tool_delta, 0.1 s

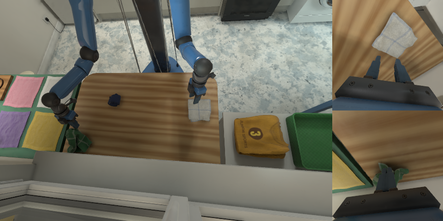R -645 811 199, -3 93 -36, 100 0 -10, 2. L 62 773 325, -13 97 -23, 37 -17 -91, 40. Base. Camera 1028, -11 94 32, 99 12 0

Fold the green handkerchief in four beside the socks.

R493507471499493498499 L497499499500499499500 B500500500
